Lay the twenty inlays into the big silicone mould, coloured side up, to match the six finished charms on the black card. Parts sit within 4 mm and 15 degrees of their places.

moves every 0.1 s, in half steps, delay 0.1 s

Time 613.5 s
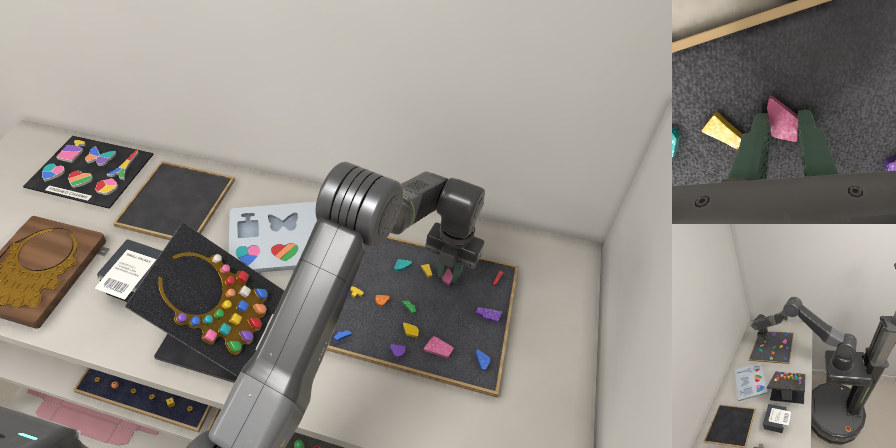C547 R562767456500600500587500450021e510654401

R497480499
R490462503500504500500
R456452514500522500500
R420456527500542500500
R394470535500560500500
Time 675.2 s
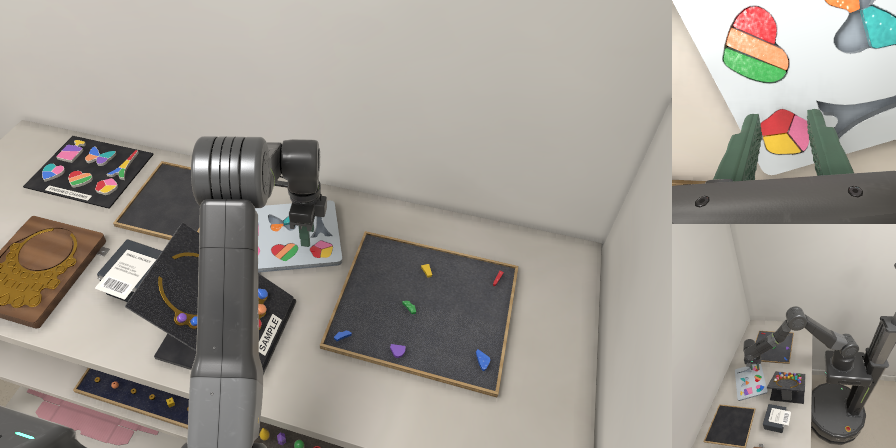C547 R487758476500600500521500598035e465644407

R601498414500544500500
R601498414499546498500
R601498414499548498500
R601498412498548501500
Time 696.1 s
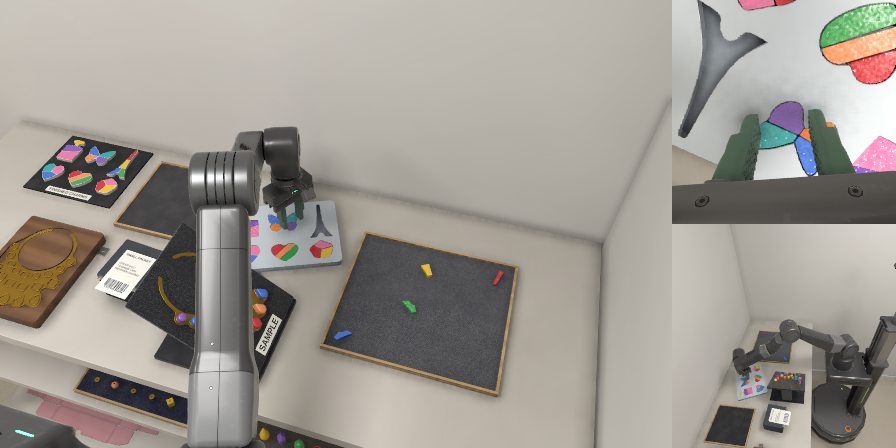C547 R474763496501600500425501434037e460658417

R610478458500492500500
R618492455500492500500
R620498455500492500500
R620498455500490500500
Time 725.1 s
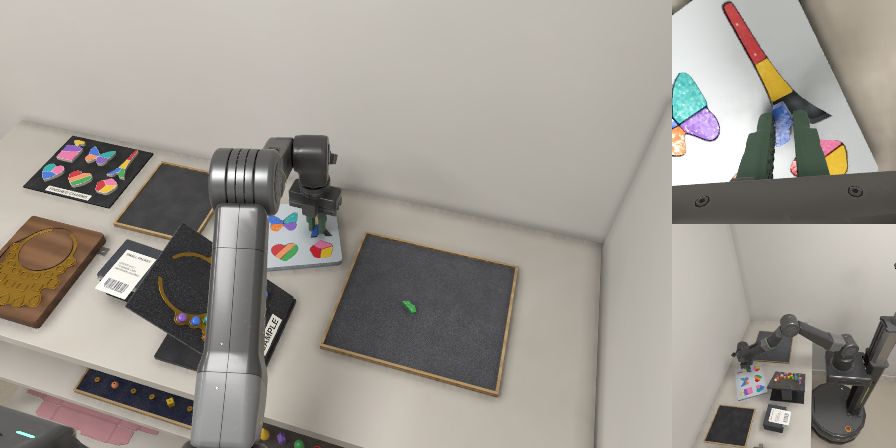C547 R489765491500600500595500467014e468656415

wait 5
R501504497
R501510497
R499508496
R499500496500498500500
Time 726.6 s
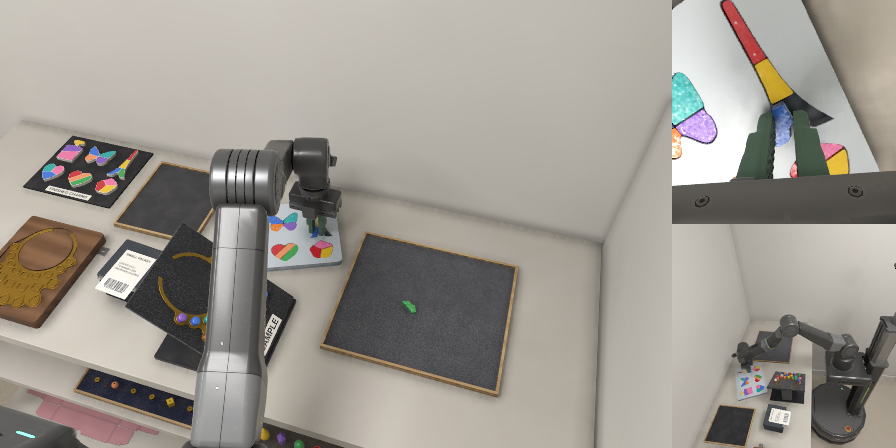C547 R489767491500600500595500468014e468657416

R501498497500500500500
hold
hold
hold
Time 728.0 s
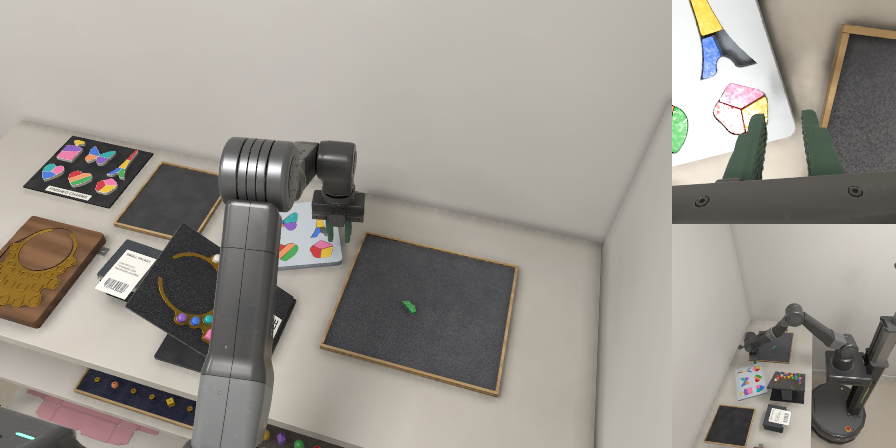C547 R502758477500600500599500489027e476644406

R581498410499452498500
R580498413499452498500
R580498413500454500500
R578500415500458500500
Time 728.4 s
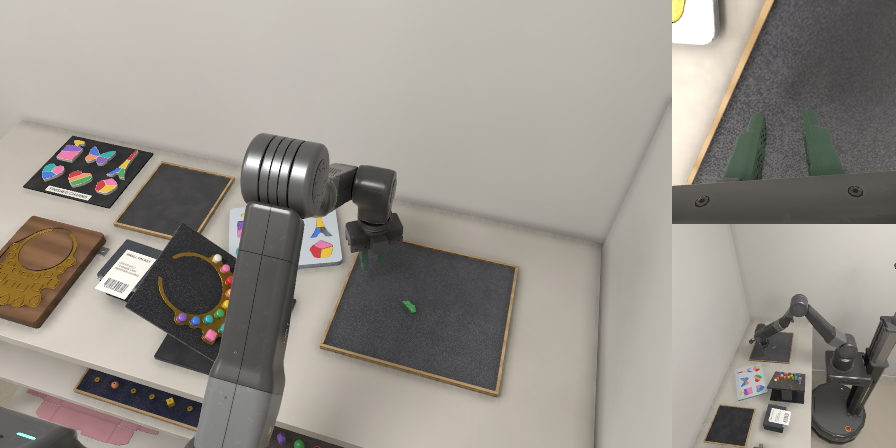C547 R522758455500600500595500530027e486637397

R567502425499468498500
R555502439499478498500
R536506460499486498500
R518508478
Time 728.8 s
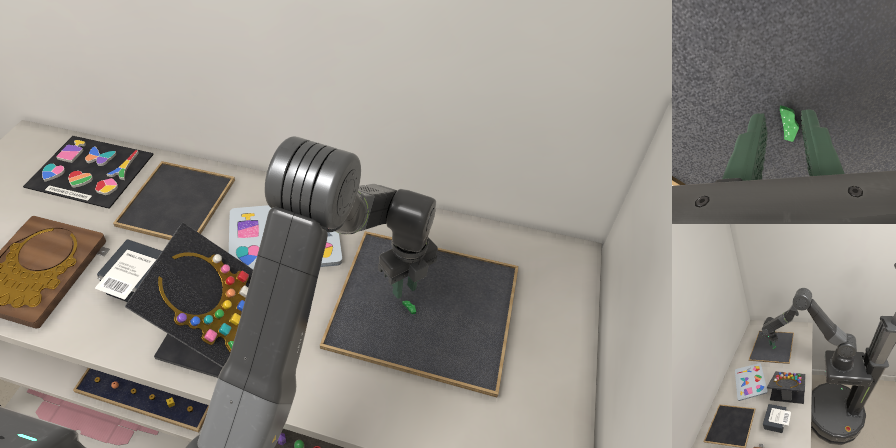C547 R537759439500600500585500553027e495633390

R506506492
R501502496500500500500
R497498499
hold
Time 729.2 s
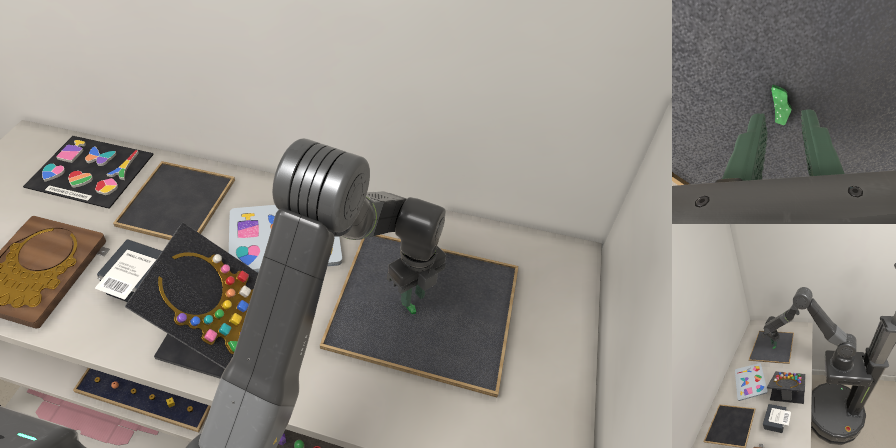C547 R540760436500600500583500555027e497634389

hold
hold
hold
R497500499
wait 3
R497506499
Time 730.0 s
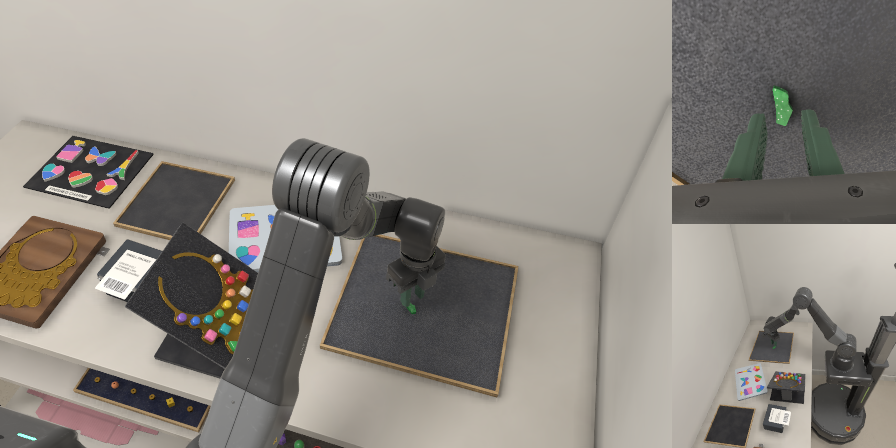C547 R540760436500600500584500555027e497634389

R497514499
R500524500
R500528500
R497522499
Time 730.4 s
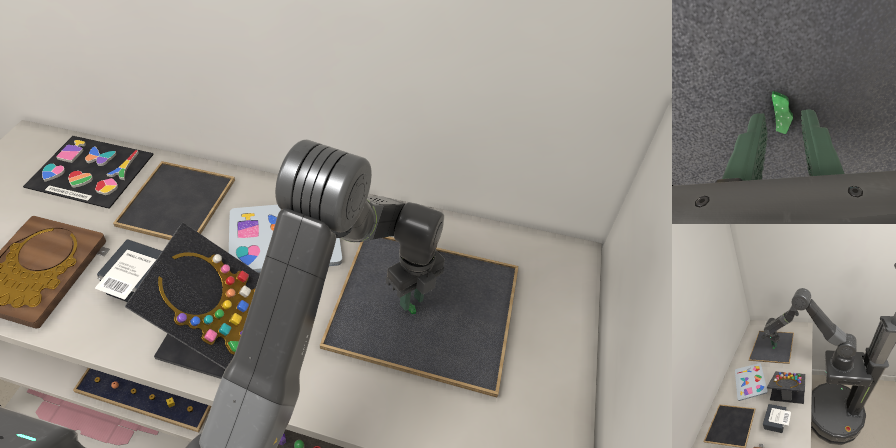C547 R540765436500600500584500555027e498635391

R497514499
hold
hold
R499498498500500500484
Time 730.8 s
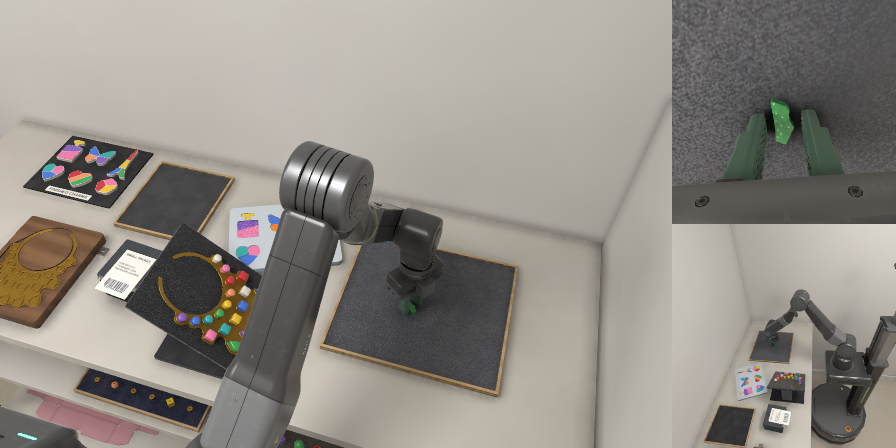C547 R540767436500600500584500555027e499638393

hold
hold
hold
hold
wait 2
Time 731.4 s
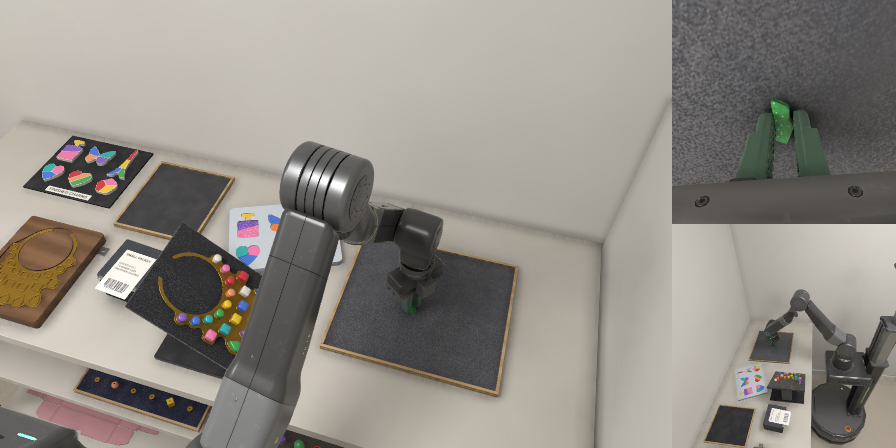C547 R540767436500600500584500555014e499638393

R497498499500500500495
hold
R499498498
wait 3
R497480499500502500500
R495462504500510500500
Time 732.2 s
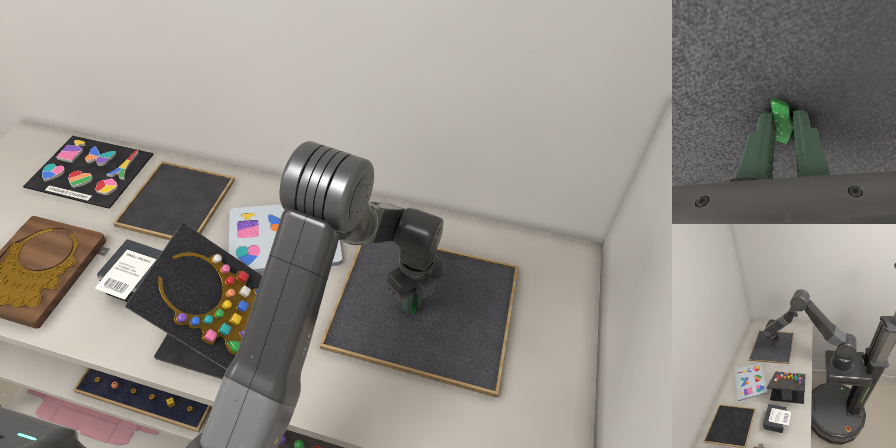C547 R540767436500600500584500555014e499638393

R478454524500538500500
R459458544500566500500
R452472555500580500500
R451488553500584500500
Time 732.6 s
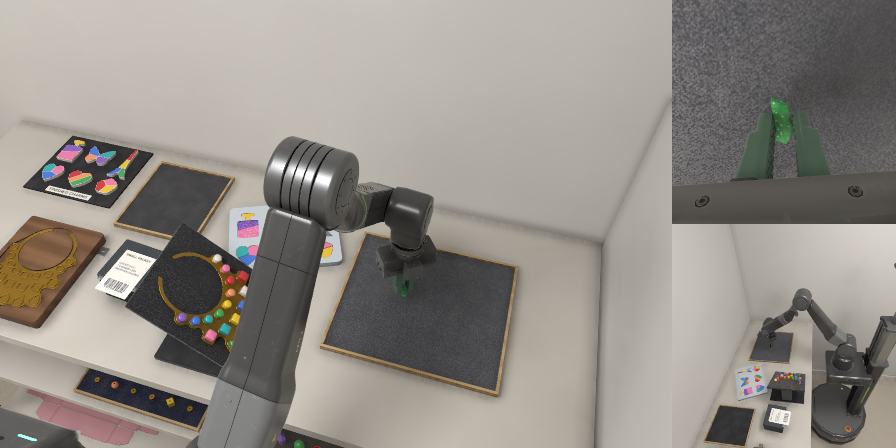C547 R534758443500600500597500522014e494634391

R455496551500586500500
R456498549500588500500
R459500544500588500500
R461500543502586499500
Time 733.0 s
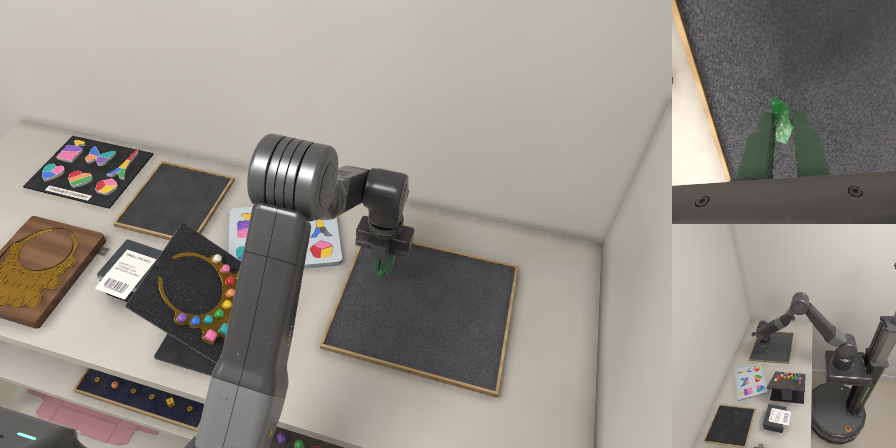C547 R524757454500600499591499457014e488636396

R463498543503586501500
R462498541503588501500
R462498541500588500500
R461498543500586500500
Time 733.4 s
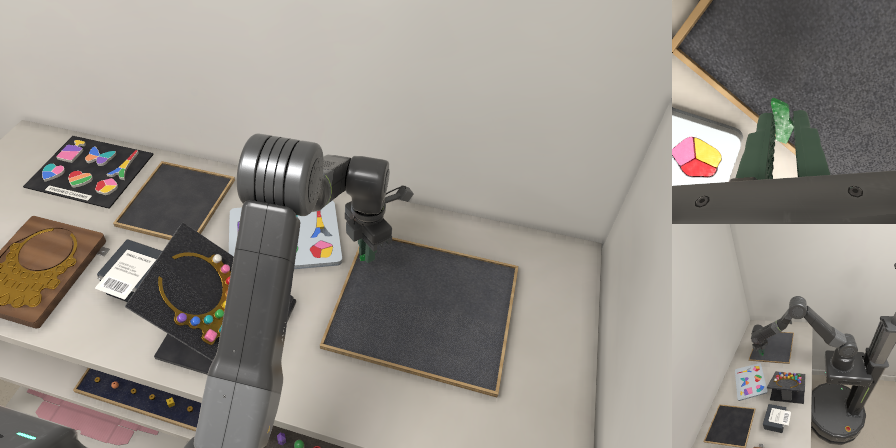C547 R516757464500600500545500411014e483639400

R461498543502586499500
R461500543502586499500
R460500546501588502500
R458498548501588502500
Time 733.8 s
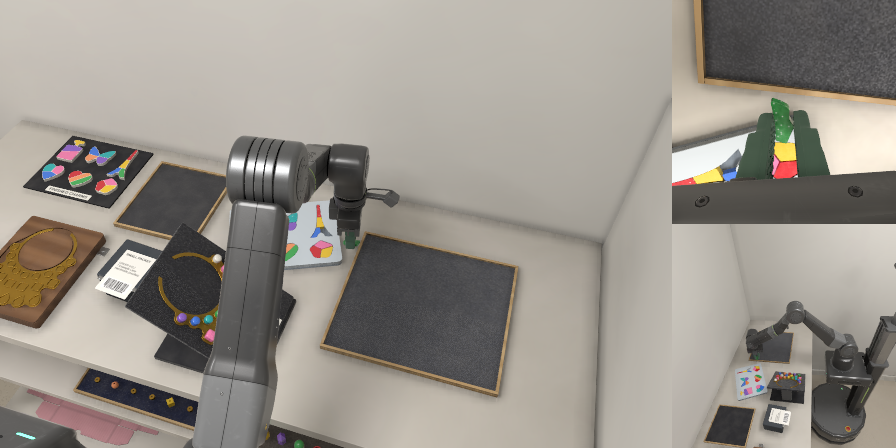C547 R507757474501600500481500402014e478643405

R453500552500586500500
R452504555502582499500
R455520551502570499500
R463530543500554500500
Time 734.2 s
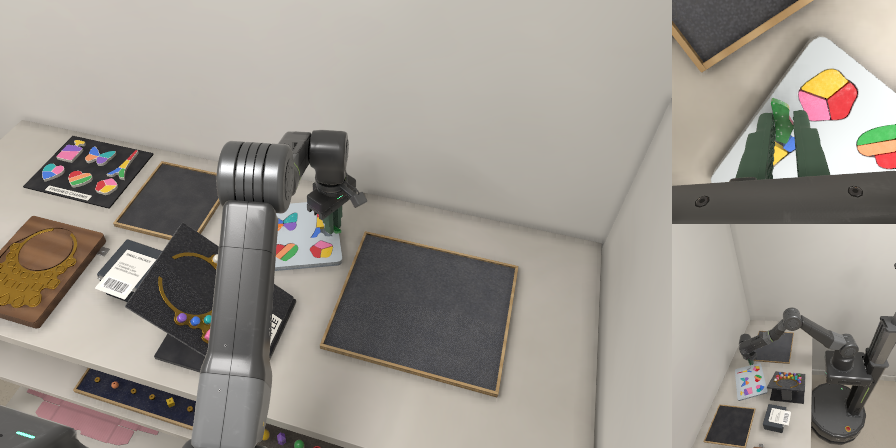C547 R497758486500600500426500432014e473650411

R477532526500530500500
R494526506
hold
R501502496
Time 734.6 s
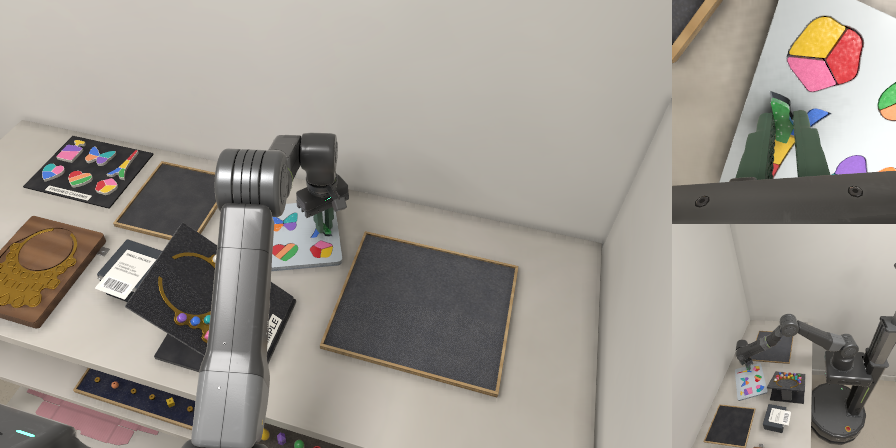C547 R493765491500600499415500448014e470657416

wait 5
R501498497
hold
hold
hold
R501504497
R501508497
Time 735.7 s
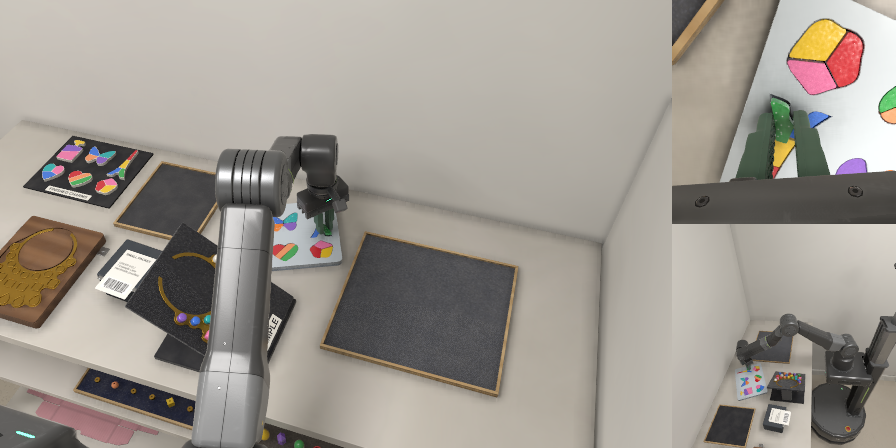C547 R493765491500600500415500447014e470657416

R501506497
R499502498
hold
hold
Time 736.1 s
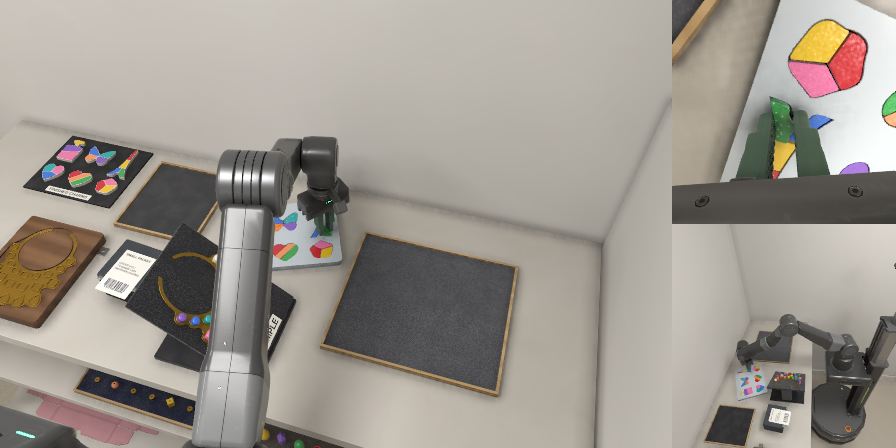C547 R493767491500600500415500447014e470658416

R501498497500502500510
R501498497500502500509
hold
hold
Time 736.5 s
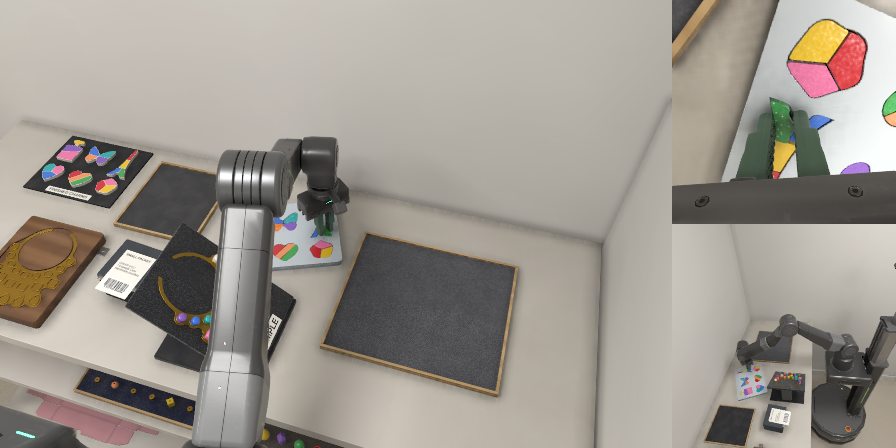C547 R493767491500600500414500448023e470658416

hold
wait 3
R499480498
R499456498500498500540
R499420498502492499540
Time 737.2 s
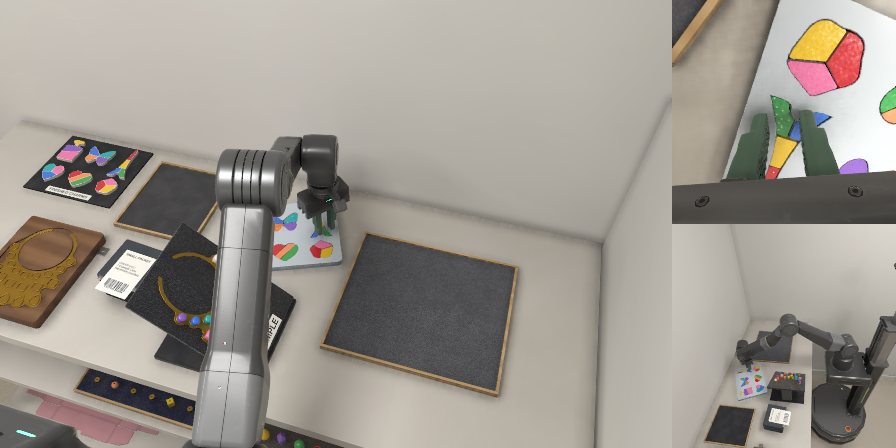C547 R493764491500600500415500448023e470657416

R497392499500486500540
R496374499500480500540
R492372500500476500540
R485370500500472500540
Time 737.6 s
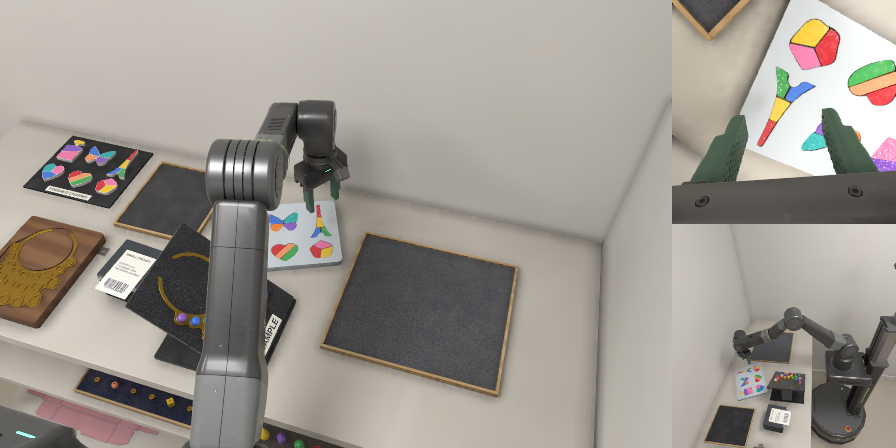C547 R493740491501600500422501438068e469647409

R475372501498468501534
R459380504498468501500
R441396506500468500500
R409432511501468502500
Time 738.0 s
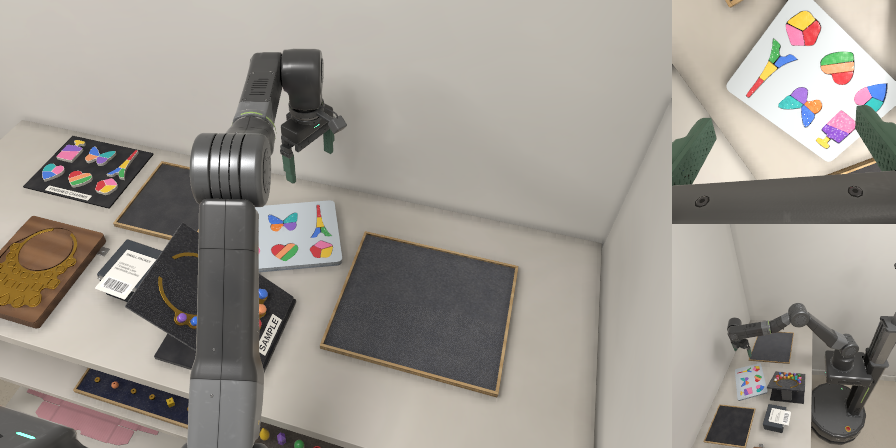C547 R485713492500600500438500421110e466639403

R386472516500468500500
R374494518500470500500
R376498517500474500500
R393498514501480502500
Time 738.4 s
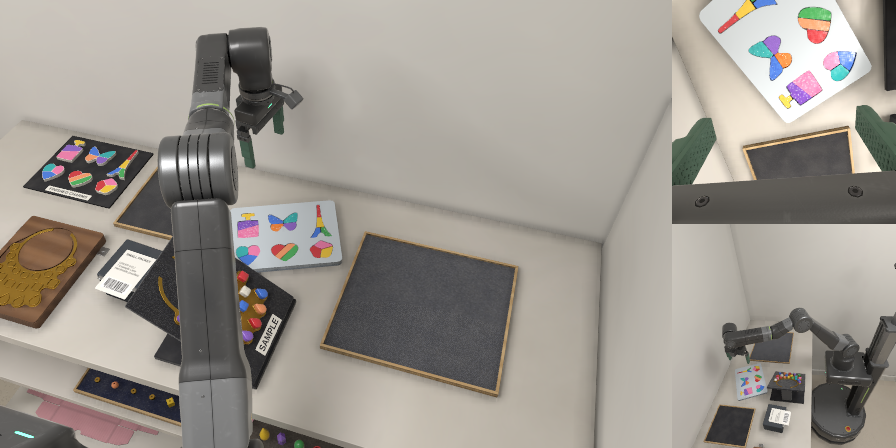C547 R463707496500600500457500410110e455640403

R413500510501486502500
R441500506500492500500
R465498502500496500500
R485498500
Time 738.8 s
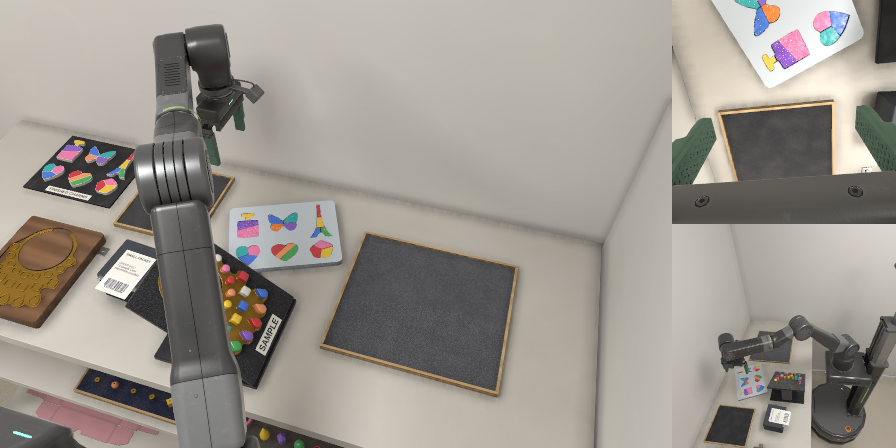C547 R443707499501600500468500405110e445644406

hold
hold
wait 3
R503498495
hold
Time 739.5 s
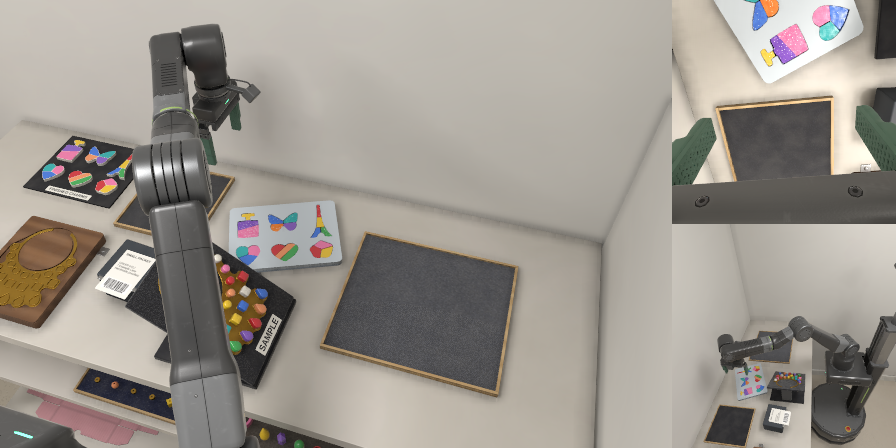C547 R442707499500600500468500405110e444645406

hold
hold
hold
hold
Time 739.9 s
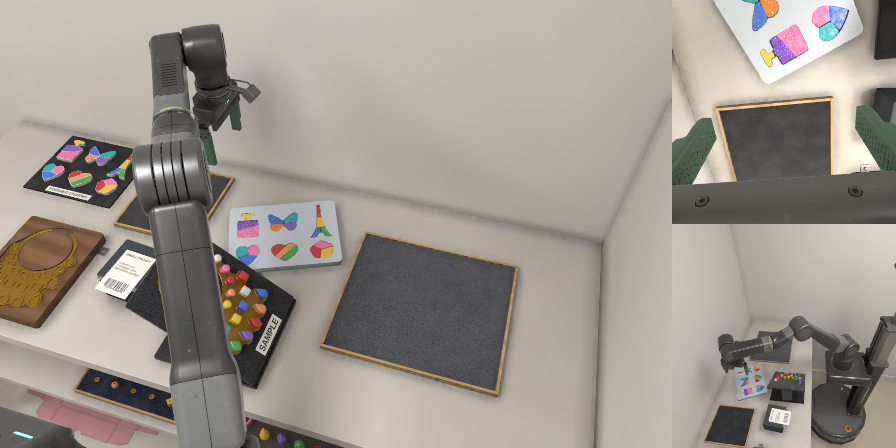C547 R442707499500600500468500405110e445644406

hold
hold
hold
hold
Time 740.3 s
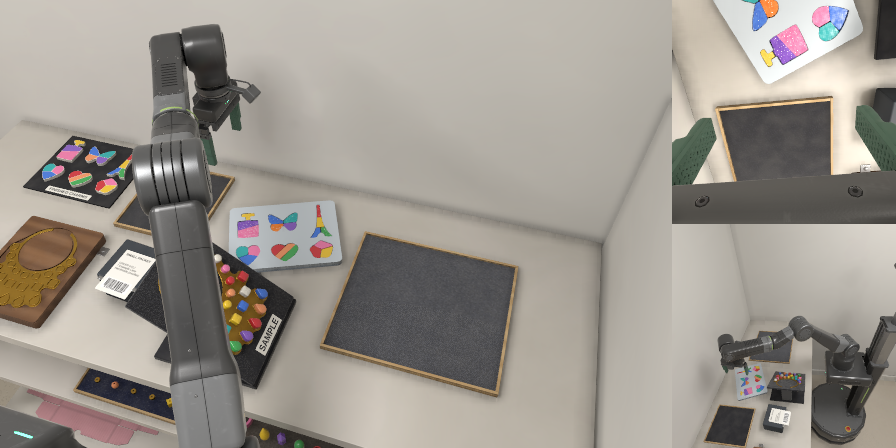C547 R442707499500600500468500405110e445644406

done
